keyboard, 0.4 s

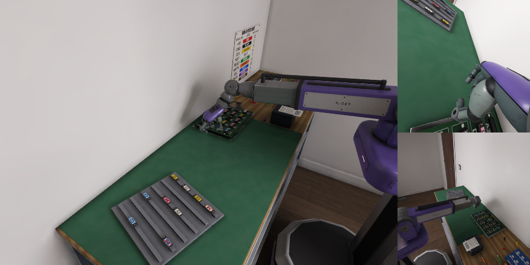R 69 609 916, 3 100 2, -92 3 -39, 19, tips 17 21 105, 17 74 105, 6 36 86, -9 32 78, -18 32 70. Base. Camera 654, 1 55 83, 100 -2 0

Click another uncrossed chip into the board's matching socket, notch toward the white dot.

> a32 s107 i2 e18 j1 x1
